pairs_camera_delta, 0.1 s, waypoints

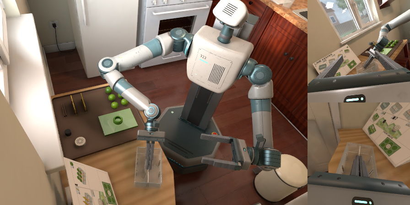R -24 298 1050, -8 98 -16, -99 -9 -8, 2. L 203 182 906, -99 -15 8, 15 -51 85, 128. Base. Camera 1041, 11 -65 -75

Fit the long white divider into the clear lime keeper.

R: position x=+0 y=+1 z=+1 rotation rx=+0.3 ry=+0.0 rz=+0.1 grip=+15 | L: position x=+0 y=+0 z=+0 rotation rx=-0.1 ry=+0.2 rz=+0.2 | base forward=+1 left=+1 turn_left=+0.0
